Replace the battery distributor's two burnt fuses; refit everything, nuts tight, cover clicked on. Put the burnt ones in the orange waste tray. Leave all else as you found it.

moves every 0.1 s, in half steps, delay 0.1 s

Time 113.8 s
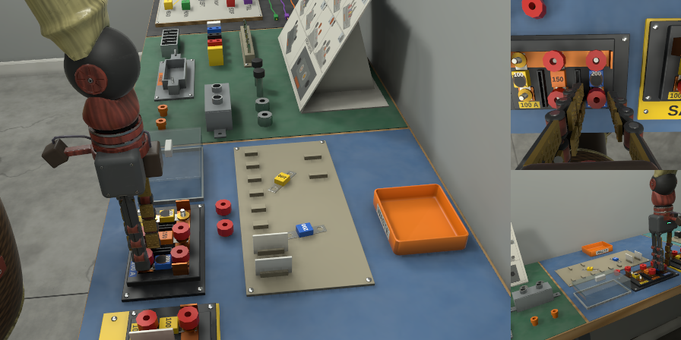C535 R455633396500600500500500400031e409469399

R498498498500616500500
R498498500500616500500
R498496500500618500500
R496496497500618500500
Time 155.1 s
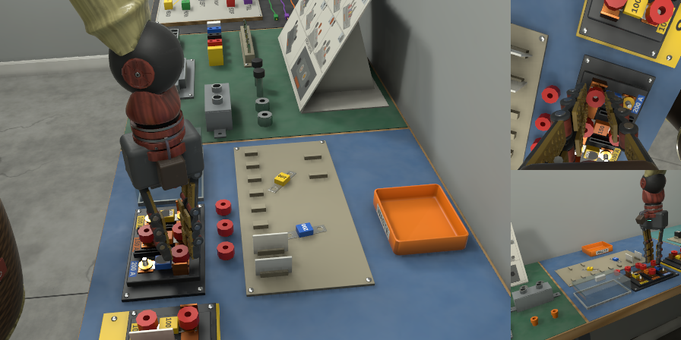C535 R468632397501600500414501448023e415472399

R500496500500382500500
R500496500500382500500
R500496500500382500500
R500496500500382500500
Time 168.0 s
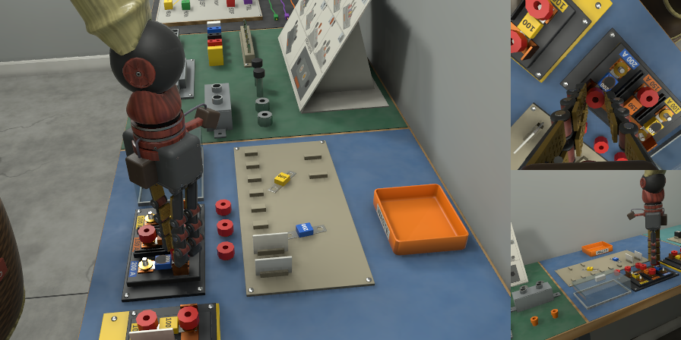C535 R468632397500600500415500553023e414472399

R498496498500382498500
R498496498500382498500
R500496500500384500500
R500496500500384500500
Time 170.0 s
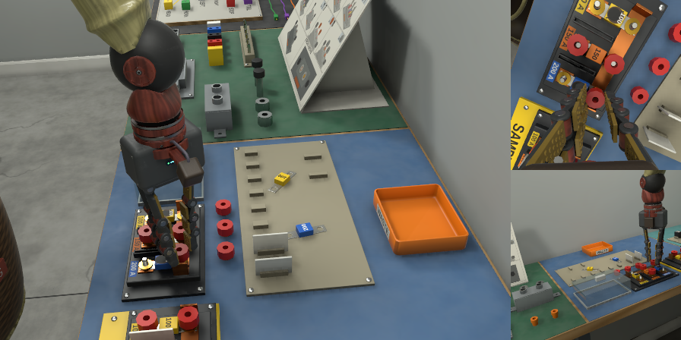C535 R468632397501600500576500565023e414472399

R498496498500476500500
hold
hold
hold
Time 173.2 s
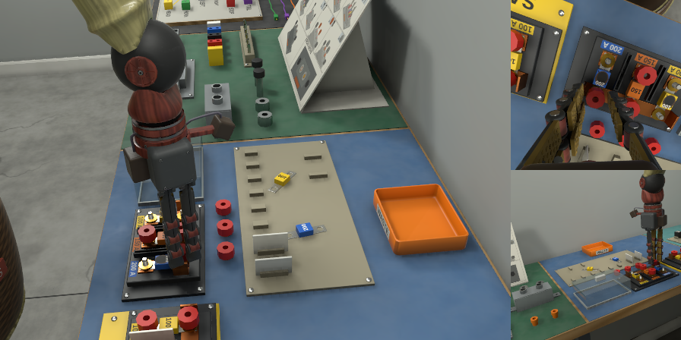C535 R468632397500600500457500590031e414472399

hold
hold
R498498500
R498498500500500500488
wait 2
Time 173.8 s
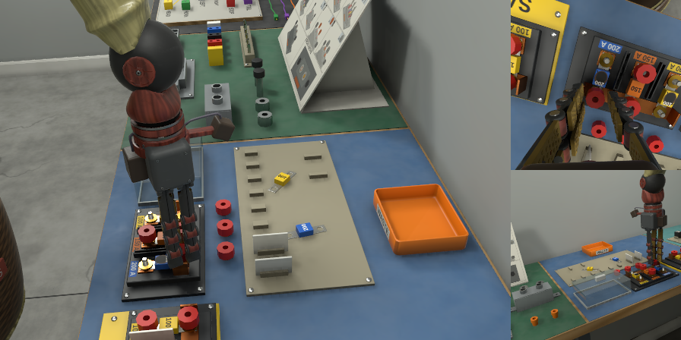C535 R468632397501600500459501591031e414472399

hold
hold
hold
hold
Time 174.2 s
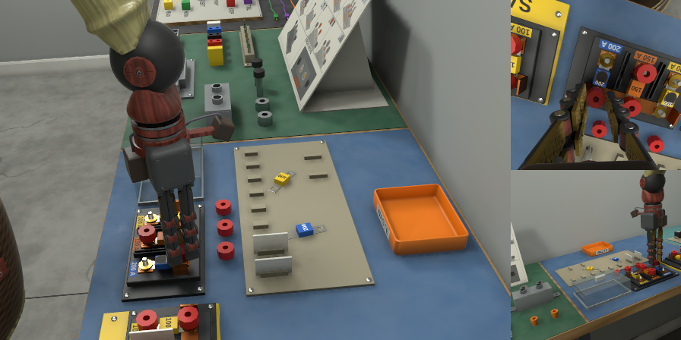C535 R468632397501600500459501591024e414472399

R496496499502500500495
R496496499502492500500
R496496499500450500500
R498496500500406500500
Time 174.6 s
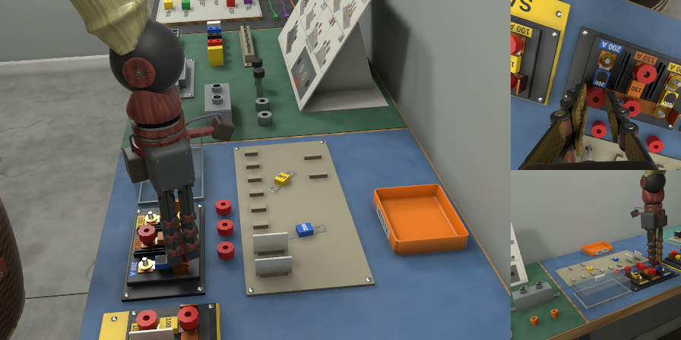C535 R468632397501600500457500590023e414472399

R498496500500386500500
R498496500500384500500
R498496500500384500500
R498496500500382500500
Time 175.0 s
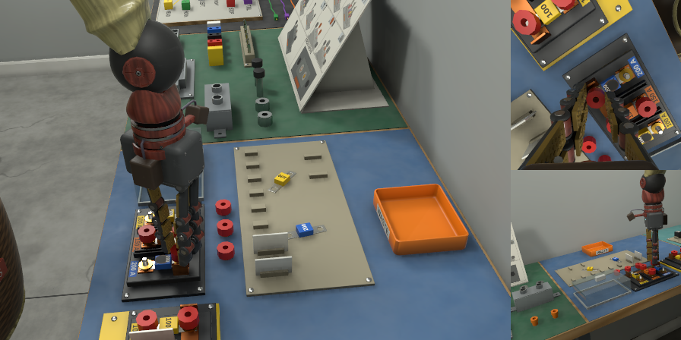C535 R468632397501600500406501534023e414472399

R498496500500382500500
R498496500500382500500
R498496500500382500500
R498496500500384500500
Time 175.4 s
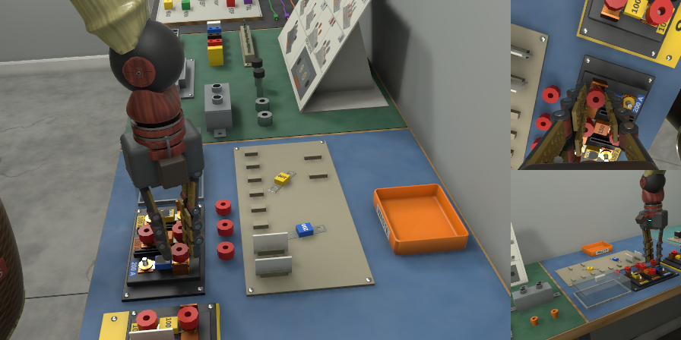C535 R468632397501600500414500448023e414472399

R498496500500384500500
R498496500500382500500
R498496500500382500500
R498496500500384500500
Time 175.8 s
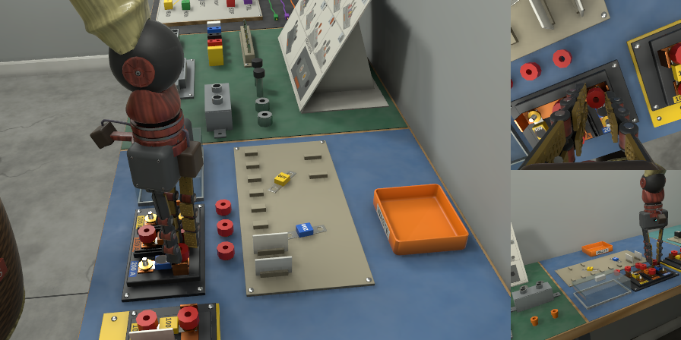C535 R468632397501600500486500401023e414472399

R498496500500384500500
R498496500500382500500
R498496500500382500500
R498496500500382500500
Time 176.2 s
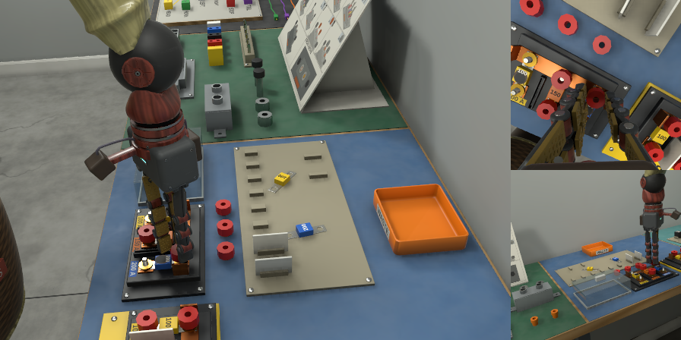C535 R468632397501600500567500426023e414472399

R498496500500382500500
R498496500500384500500
R498496500500384500500
R498496500500382500500
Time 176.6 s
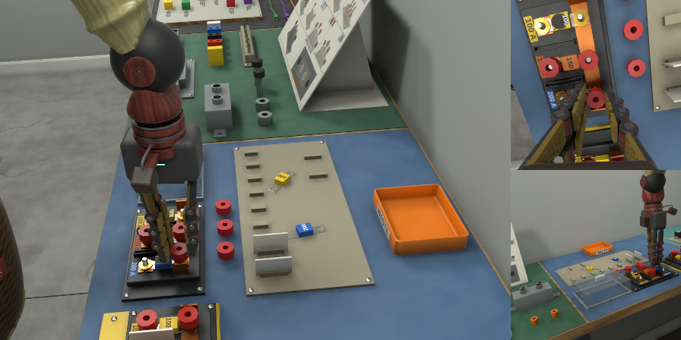C535 R468632397500600500600500505023e414472399

R498494500500382500500
R498494500500390500500
R498494500502432500500
R498496500502476500500
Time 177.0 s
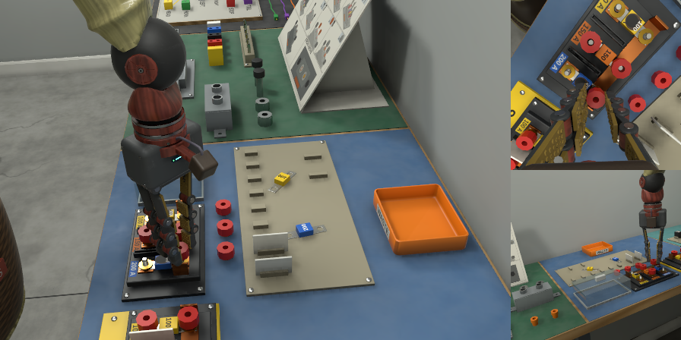C535 R468631397500600499561500579023e414472400

hold
hold
R498480498500506498500
R498462498500514498500
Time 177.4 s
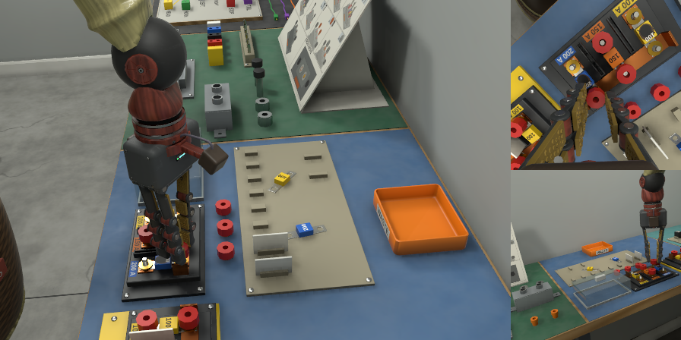C535 R468631397500600500552500585023e414472399

R503462496500530500500
R507476495500548500500
R515490494500568500500
R519496493500584500500
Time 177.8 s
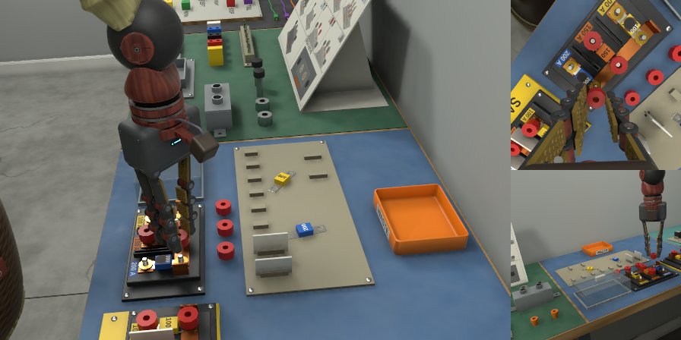C535 R469625396501600500570500572023e410468399

R520498491500594500500
R518498490500600500500
R517498492500602498500
R517498492500602498500
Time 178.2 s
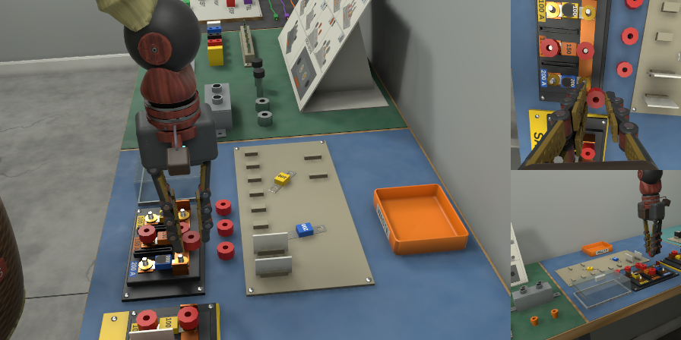C535 R474625395500600500599500511023e413470399

R520500491500602500500
R522498491500602500500
R519498493500602500500
R519498493500602498500
